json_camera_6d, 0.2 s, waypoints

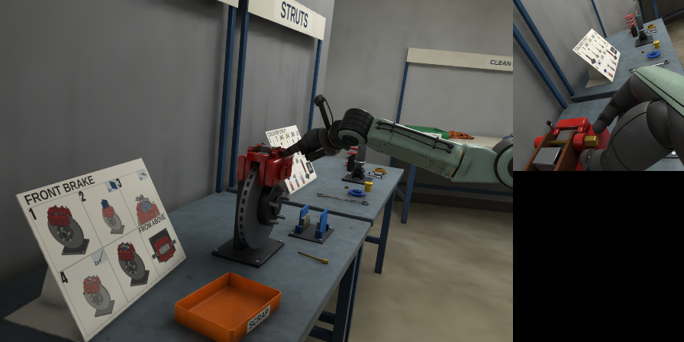R 98 -55 1217, -79 36 50, 47 -16 87, 13, tips 20 34 149, 21 79 150, 8 52 89, -14 48 80. Base. Camera 1241, 9 -97 -22
{"arm": {"position": [0.098, -0.055, 1.217], "rotation": [-0.396, -0.917, 0.044, 0.470, -0.162, 0.868], "gripper": 0.013, "thumb": [0.020, 0.034, 0.149], "index": [0.021, 0.079, 0.150], "middle": [0.008, 0.052, 0.089], "ring": [-0.014, 0.048, 0.080]}, "base": [0.000, 0.000, 0.000]}

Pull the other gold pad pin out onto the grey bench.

{"arm": {"position": [0.095, -0.052, 1.219], "rotation": [-0.394, -0.918, 0.043, 0.470, -0.161, 0.868], "gripper": 0.013, "thumb": [0.020, 0.033, 0.149], "index": [0.020, 0.079, 0.150], "middle": [0.007, 0.052, 0.089], "ring": [-0.014, 0.048, 0.080]}, "base": [0.000, 0.000, 0.000]}
